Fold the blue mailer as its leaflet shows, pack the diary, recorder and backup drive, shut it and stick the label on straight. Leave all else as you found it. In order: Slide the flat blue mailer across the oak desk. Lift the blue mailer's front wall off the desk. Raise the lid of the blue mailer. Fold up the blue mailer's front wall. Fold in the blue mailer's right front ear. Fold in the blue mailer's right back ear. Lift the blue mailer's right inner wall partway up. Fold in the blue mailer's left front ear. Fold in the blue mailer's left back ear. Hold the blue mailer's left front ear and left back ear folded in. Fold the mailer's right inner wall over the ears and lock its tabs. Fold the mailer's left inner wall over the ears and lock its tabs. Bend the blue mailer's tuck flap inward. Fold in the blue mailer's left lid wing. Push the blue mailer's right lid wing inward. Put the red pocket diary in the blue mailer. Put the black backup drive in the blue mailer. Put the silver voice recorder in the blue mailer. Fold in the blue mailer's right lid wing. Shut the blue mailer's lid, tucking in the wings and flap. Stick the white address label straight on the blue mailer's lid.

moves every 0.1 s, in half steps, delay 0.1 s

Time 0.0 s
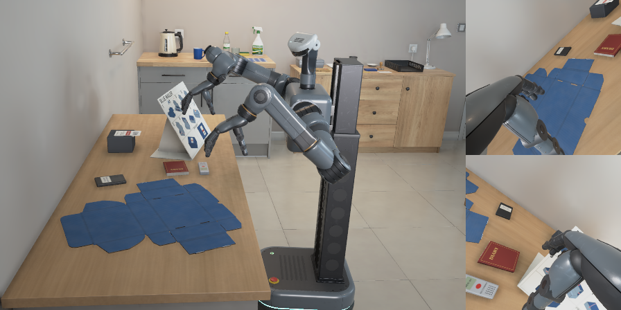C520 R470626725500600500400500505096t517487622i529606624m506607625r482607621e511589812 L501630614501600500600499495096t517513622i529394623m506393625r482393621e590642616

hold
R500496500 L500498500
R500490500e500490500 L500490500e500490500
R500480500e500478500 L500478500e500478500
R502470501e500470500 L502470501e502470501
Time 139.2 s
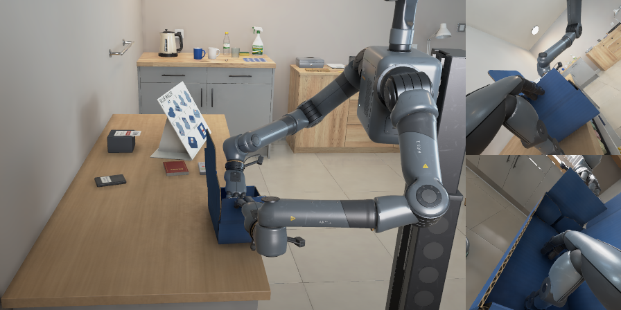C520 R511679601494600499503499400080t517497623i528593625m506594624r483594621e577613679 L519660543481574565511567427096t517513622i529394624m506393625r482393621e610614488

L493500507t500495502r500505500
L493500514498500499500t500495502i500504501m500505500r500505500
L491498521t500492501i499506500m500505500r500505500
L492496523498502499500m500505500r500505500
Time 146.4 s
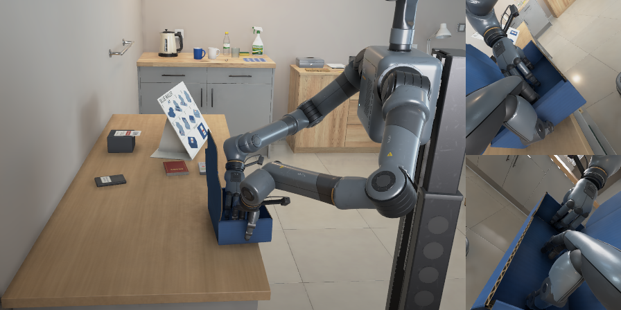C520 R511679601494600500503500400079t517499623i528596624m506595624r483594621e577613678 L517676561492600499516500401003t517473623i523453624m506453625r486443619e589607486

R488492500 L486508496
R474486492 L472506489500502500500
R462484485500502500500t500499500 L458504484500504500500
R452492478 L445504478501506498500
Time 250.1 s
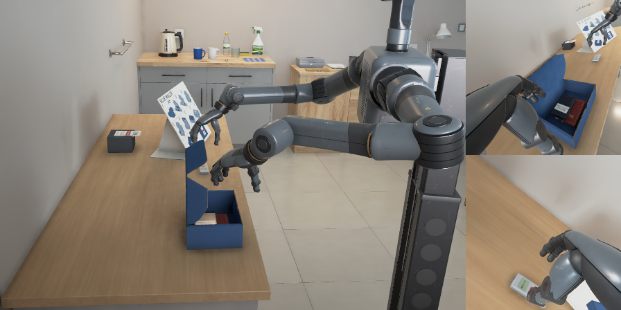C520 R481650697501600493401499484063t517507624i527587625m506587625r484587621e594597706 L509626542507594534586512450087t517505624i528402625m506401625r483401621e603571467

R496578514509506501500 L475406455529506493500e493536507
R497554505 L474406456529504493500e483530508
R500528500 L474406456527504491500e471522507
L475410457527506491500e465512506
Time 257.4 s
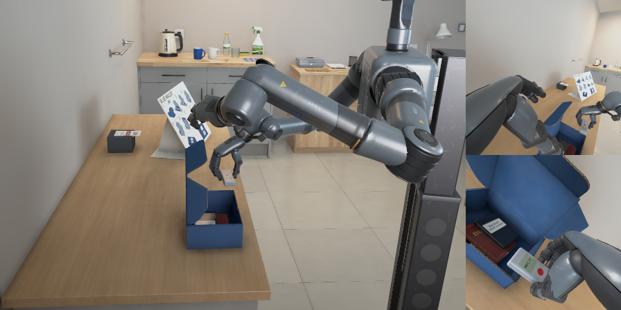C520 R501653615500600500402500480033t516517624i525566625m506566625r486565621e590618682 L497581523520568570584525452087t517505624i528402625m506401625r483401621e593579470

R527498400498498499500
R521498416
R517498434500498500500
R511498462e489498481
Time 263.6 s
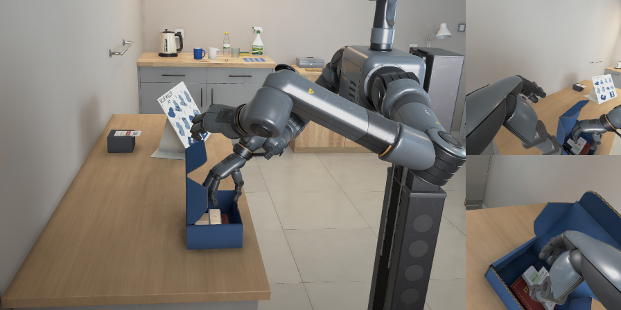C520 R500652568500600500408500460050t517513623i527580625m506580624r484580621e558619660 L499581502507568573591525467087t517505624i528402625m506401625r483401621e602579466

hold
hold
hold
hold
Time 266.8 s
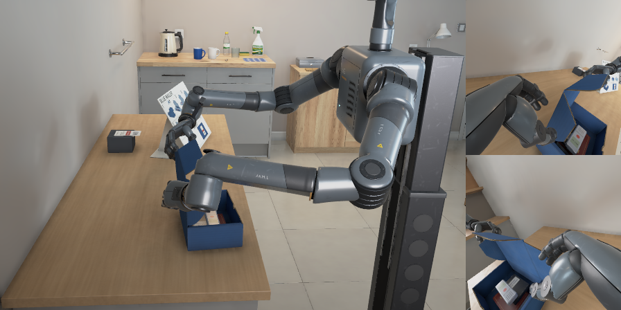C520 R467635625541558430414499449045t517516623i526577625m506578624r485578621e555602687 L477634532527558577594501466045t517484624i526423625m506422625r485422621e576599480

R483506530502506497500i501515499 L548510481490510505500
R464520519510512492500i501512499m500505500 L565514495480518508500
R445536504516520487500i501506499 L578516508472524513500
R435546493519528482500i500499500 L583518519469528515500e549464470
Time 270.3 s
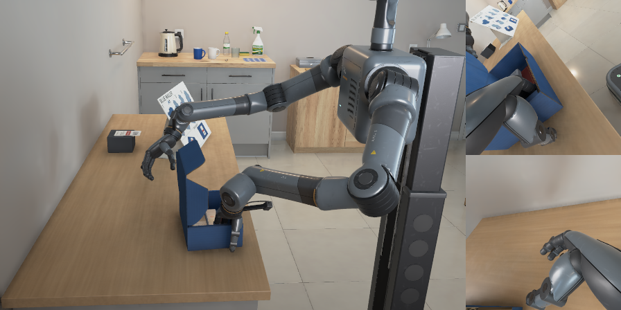C520 R445653626523565428406534501073t517502623i528592625m506591624r483591621e544598676 L505678551496600493519494402043t517484624i526426625m506423624r485422621e579605483

hold
Li501489501
R494504498
R488506492497500501500 Li501488501
R485508478491500499500
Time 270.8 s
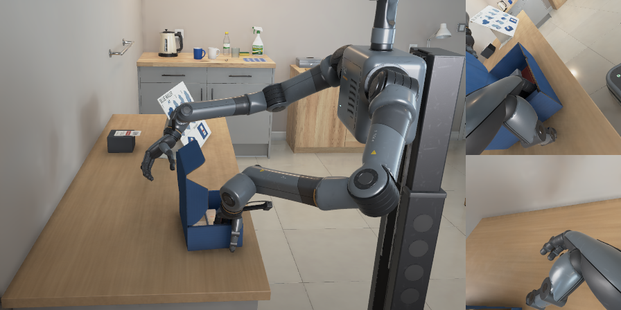C520 R444653626522565428406534501073t517502623i528592625m506591624r483591621e544598675 L505678551496600493519494402043t517484624i526425625m506423624r485422621e579605483

R490510460484500499500 Li501488501
R505510456481500500500 Li501487501
R527510463479500499500
R544508476481500500500e541534536 Li501487500
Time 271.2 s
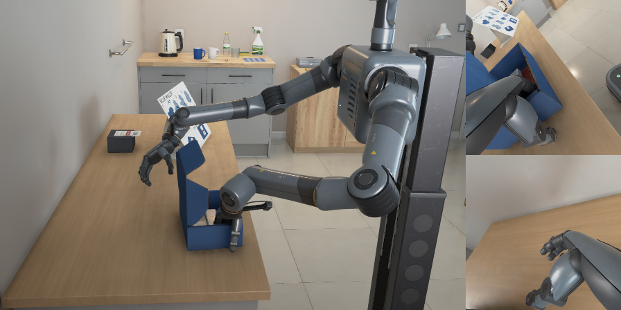C520 R444654619523557421406534498073t517502623i528592625m506591624r483591621e543599670 L505678551496600493518494402044t517484624i526425625m506423624r485422621e579605483

R554506490484500499500 Li501486500
R558506492487498498500
R554504483489498498500
R546504466491498499500t500497500
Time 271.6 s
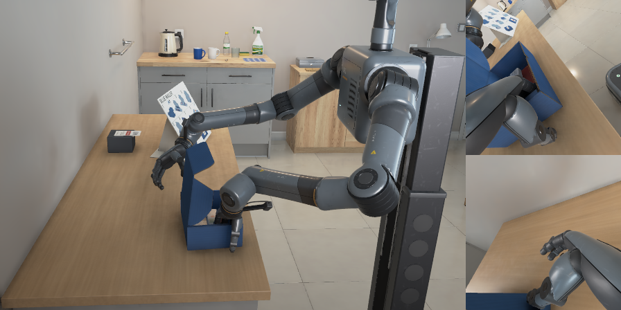C520 R457655615523547415406534493069t517505623i528592625m506591624r483591621e553606679 L505678551497600493518493402044t517484624i526424624m506423624r485422621e579605482

R531504449491498499500 Li501487501
R518506440492498497500t500494500 L501518496
R504504443494500498500
R496506459496500499500t499494500 Li501491501
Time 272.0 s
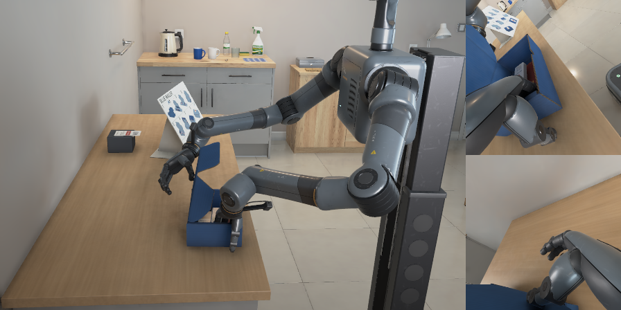C520 R463655604524542412407534490070t517505624i528592625m506591624r483591621e558611680 L505678551496600493518494402046t517484624i527420624m506423624r485422621e579605483

Rt499494500
R497504512498500499500 Li501492501
R500502540t499495499 Li501493501
R499500567
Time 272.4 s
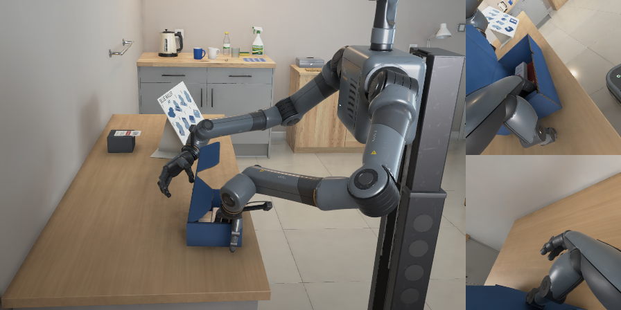C520 R463655602525540412407534489072t518503624i528592625m506591624r483591621e557611677 L505678551496600493518494402046t517484624i527420625m506423624r485422621e579605482

R502500580 Li501494501
R502498573t498494499 Li500495501
R499498549500500500500e508490524 L499520497
R498500525 Li500495501
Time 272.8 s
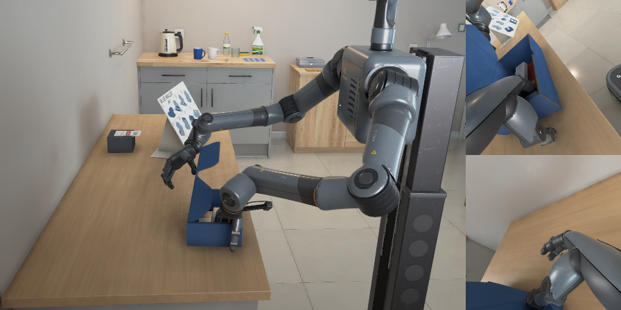C520 R464654617524540411407534490072t518502624i528592625m506591624r483591621e560610683 L505678551496600493518494402046t517484624i527420625m506423624r485422621e579605482

Rt498496499
Li500495501
hold
hold
R496504502504504501500t498498500 L500520493495498497500i500496500
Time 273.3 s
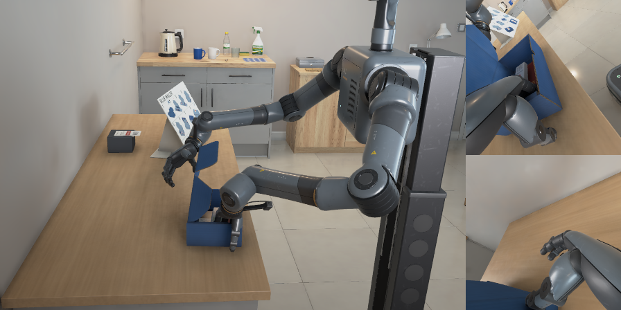C520 R464654620524540411407534490074t517500623i528592625m506591624r483591621e561609685 L505678551496600493518494402045t517484624i526421625m506423624r485422621e579605482

R495504504507510500500 L500520493494498494500
R496504509513516499500 L499522494495498490500
R497502515517522499500t499499500 L497522493496498488500
R499502516514520500500t499500500 L497522493497498486500i500497500
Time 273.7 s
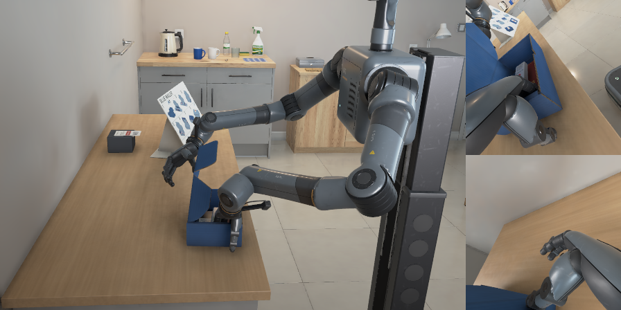C520 R463654621518545412406535498075t516500623i528592625m506591624r483591621e563609688 L505678551500600494518494402045t517484624i526421625m506423624r485422621e578605483

R500502514510516499500t500501500 L497520493495498485500
R500502512507510500500 L499520494496498488500m500500501
R502506511503504499500 L500520493495498492500i500498500
R511506509497502501500t501500500 Li500497501m500499502
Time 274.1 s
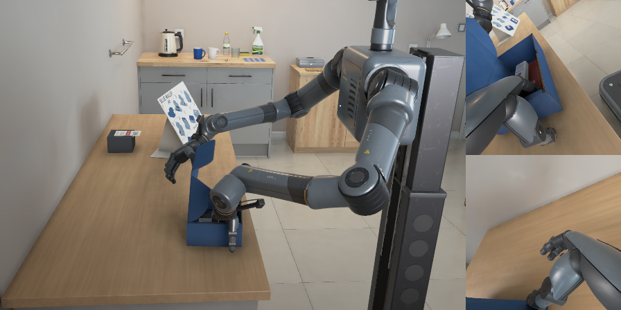C520 R463654625508552415407534512074t516501624i528592625m506591624r483591621e567608693 L505678551508600495518494402045t517484624i526422624m506423623r485422621e574605485

R521504501493502500500
R529506493490500501500 Li500498501
R533504486492500502500 Lm500498503
R531504478493500500500
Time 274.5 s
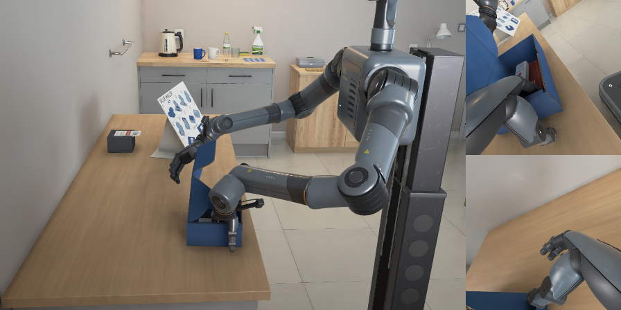C520 R468655626506549413407534512070t517504624i528592625m506591624r483591621e572609695 L505678551509599495518494402045t517484624i526422625m506424623r485422621e574605485

R527504470493500500500t500495500 Lm500497503
R518502469t500494500
R511502472497500501500t501493499 L501520491496498495500m500496503
R503502481t501493499
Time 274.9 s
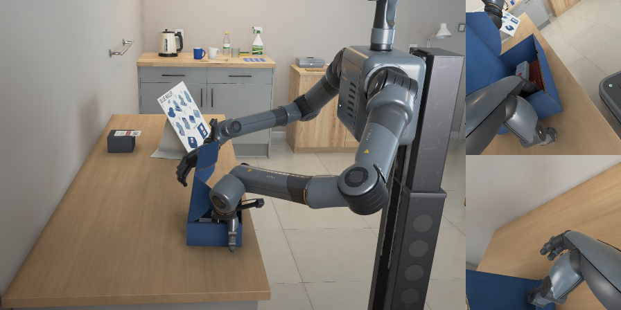C520 R474655621505545411407534511069t516505624i528592625m506591624r483591621e577611695 L505678552509599495518494402044t517484624i526423625m506424624r485422621e574605485

Rt501493499 Li500497500m500495503
hold
hold
R499502487
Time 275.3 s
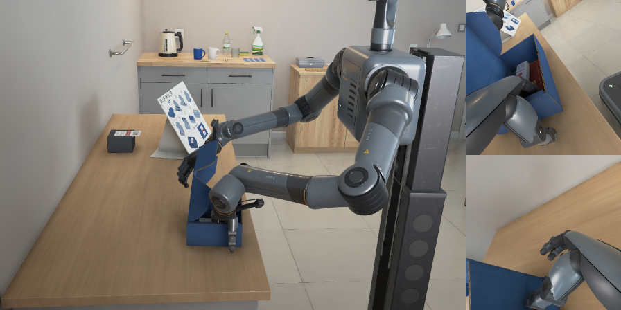C520 R475655619506544410407534511074t516500623i528592625m506591624r483591621e577612695 L505678552509599496518494402044t517484624i526422625m506424624r485422621e574605485

R499504480498500499500t501498500 Lm500494504
R498504467496500499500t501499500 Li500499500
R494504458496500499500 Lm500493504
R489504455496500499500t501500500 Li500501500
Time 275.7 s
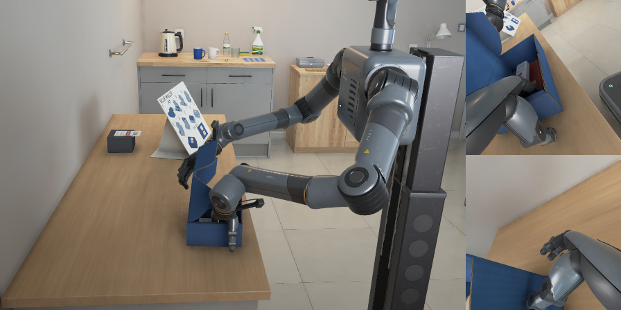C520 R475655616506543410407534510076t517499623i528592625m506591624r483591621e577613693 L505678552509599496518494402045t517484624i527420625m506424624r485422621e574605485

R483504460497500501500t501501500 L502522489i500502500m500492504
R486504477497502501500t501502500
R494502498t501503500 Lm500491504
R501502527 Lm500491503
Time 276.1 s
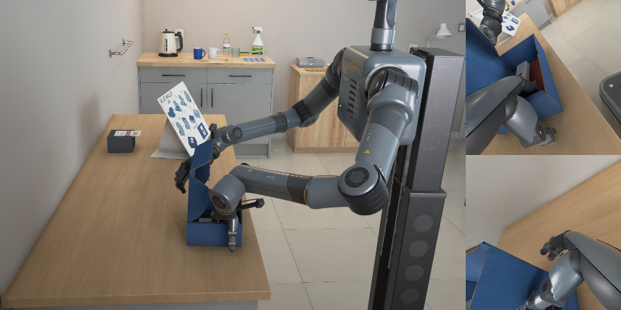C520 R474655609506540408406534509076t517499623i528592625m506591624r483591621e574616689 L505678552509600496518494402044t517484624i526422625m506424624r485422621e574605485

R508500550t501503501e516478534 Lm500491503
R513500568 Lm500491503
R515498576t501503501 L502522494
R512498563t500501500
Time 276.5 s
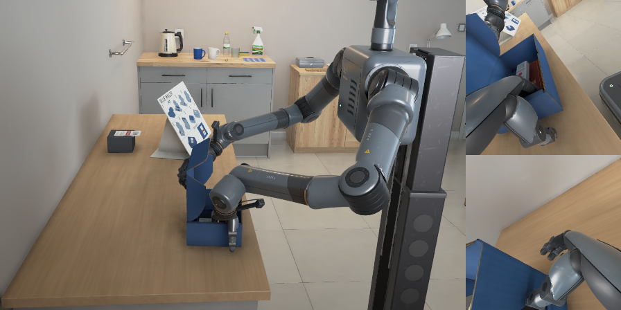C520 R475655616505540408406534509073t517501623i528592625m506591624r483591621e578612695 L505678551509600496519494402045t517484624i526422625m506423624r485422621e575605485

R507498540t499500500 Lm500491504
R500500519
Rt499499500
Lm500490504
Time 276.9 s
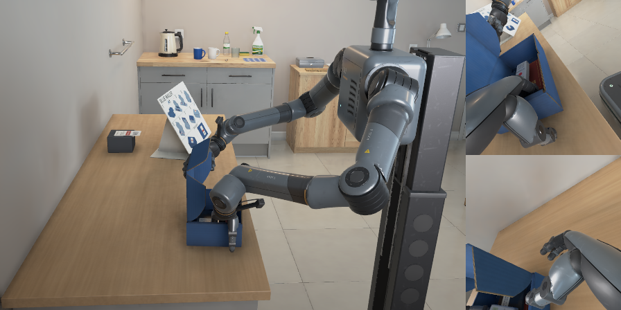C520 R479654628505540408406534510072t517503624i528592625m506591624r483591621e582609700 L505678551509600496519494402045t517484624i526422625m506423624r485422621e575605485

hold
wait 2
R495504497 Lm500489504
hold
R495504497
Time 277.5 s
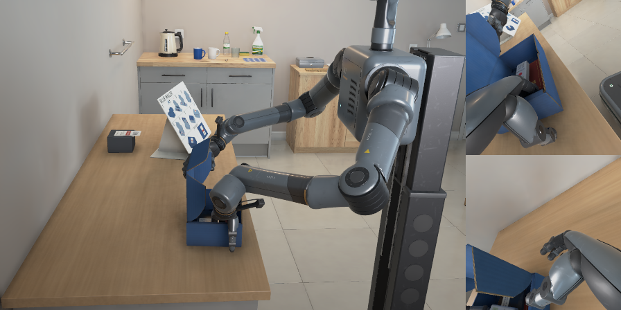C520 R478654628505540408407534509073t517502624i528592625m506591624r483591621e582609700 L505678551509600496519494402045t517484624i526422625m506423624r485422621e574605485

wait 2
Lm500488504
Rt500504500i500495500m500494500r500495500 L502514494495502497500
Rt500510500i499489500m500489500r501489500 L503502495494504498500
Rt500510500i499489500m500488500r501489500 L504480498495510504500
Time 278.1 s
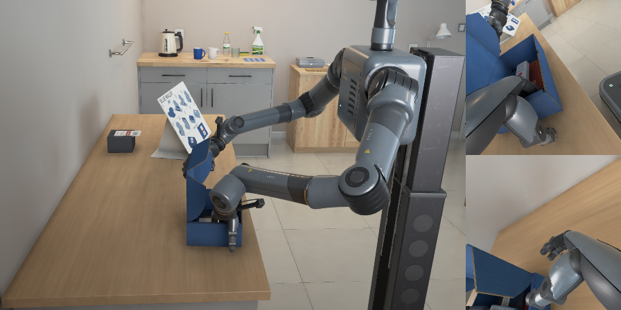C520 R478654628505540408407534509072t517502624i528591625m506591624r483591621e582609700 L505678551509600496518494402045t517484624i526422625m506423624r485422621e575605485

Rt500510500i500495500m500495500r500495500 L507450504496520509500
Rt500502500i500495500m500496500r500496500 L508424503497520512500m500503499
Rt500502500 L511416498498512506500m500509497
R501496506i500499500m500499500 L512422486501500496500m500509497
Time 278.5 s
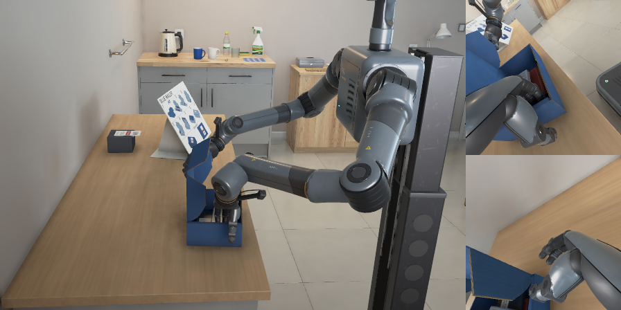C520 R477654628505540408407535509049t517514624i527580625m506580625r484580621e582609700 L505668551501600492507492401050t517484624i526422625m506413628r485422621e575601481

R496492514502498501500t501511498i500494499m500497499 L509434475507484483500
R493484522502492504500t500500499i500499500m500499500 L505448470510472473500m500502499
R492476523503486509500t500499500 L499462468514466471500
R493470514503480514500t499497500 L492472468516464472500m500501500
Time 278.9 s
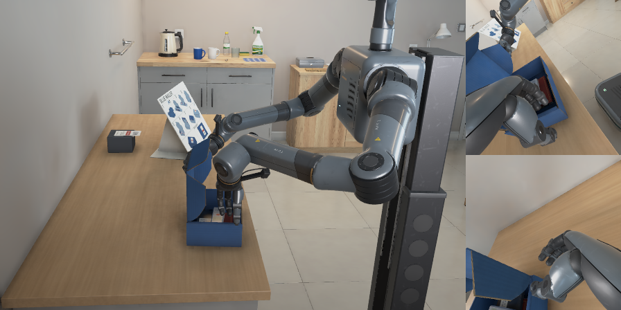C520 R477652631507540409406533507040t517519623i526575624m506577624r485578621e581607701 L508653547511599497516495401046t517484624i526422625m506422625r485422621e577594476

R492466502505472518500i500501500 L489476469518464473500
R490466493507470519500 L488480468516464475500
R491466492507468519500 L486480467515464474500
R492466490507468519500t500500501 L488480468518464473500e511488490
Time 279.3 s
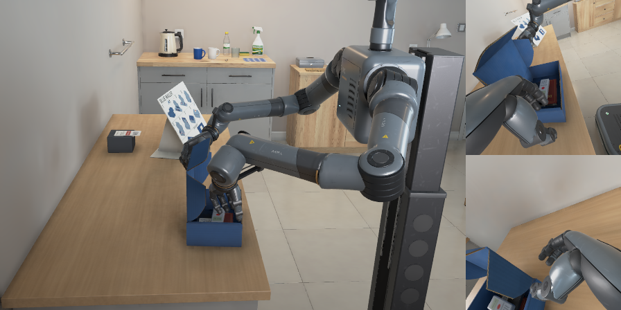C520 R476646632519545413403521490044t516516623i526577625m506577625r485578621e577606700 L506647541529595514542501409045t517484624i526422625m506423625r485422621e580592474

R491464492507468519500 L489480469518464473500
R491466492505472518500 L483482472516466475500
R491470492503474517500 L472482477517468478500
R493478493504480512500 L459484483519470479500
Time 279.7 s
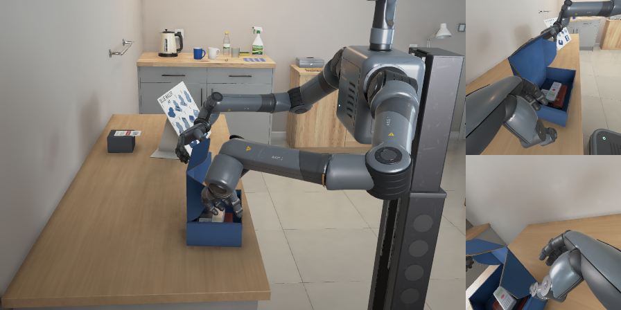C520 R474639631530552420405510471044t516516624i526577625m506577625r485578621e569605697 L504643535540586533562501422045t517484624i526422625m506423625r485422621e582590473

R495486497503488507500 L447484489520472480500
R500496500501494503500 L442484493521474483500
R499498502 L441484495520474484500
R500500500 L442486498517474485500
